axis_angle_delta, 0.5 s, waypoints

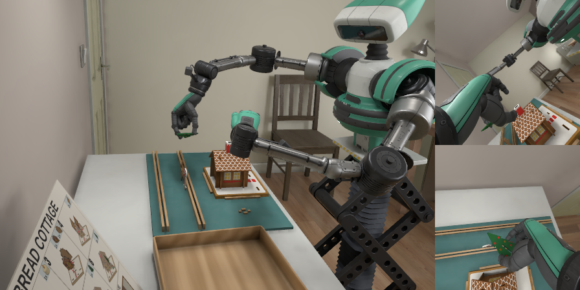R 626 -90 1001, -12 51 -85, 81 -44 -38, 24, tips 15 19 124, 15 71 125, 6 45 63, -10 43 56, -22 41 51. L 471 103 1050, -15 -74 -66, 29 60 -74, 27, tips 15 -18 124, 15 -76 125, 6 -44 74, -10 -40 66, -22 -39 60. Base. Camera 788 1154 1387, -20 -93 -32, -98 20 5

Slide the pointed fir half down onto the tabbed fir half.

right position: -9.8 4.6 3.8; rotation: 0.68 -0.12 0.72 34.0; gripper: 0.9; thumb: 0.0 1.5 -0.3; index: 0.2 -1.4 -0.3; middle: 0.0 0.0 0.1; ring: 0.0 0.0 0.0; little: 0.0 0.0 0.0
left position: -2.4 -1.9 4.9; rotation: -0.23 -0.89 -0.39 35.0; gripper: 2.8; thumb: 0.0 0.0 0.0; index: 0.1 -0.1 0.0; middle: 0.0 0.0 0.1; ring: -0.1 0.0 0.0; little: 0.0 0.0 0.0
base: 0.0 0.0 0.0
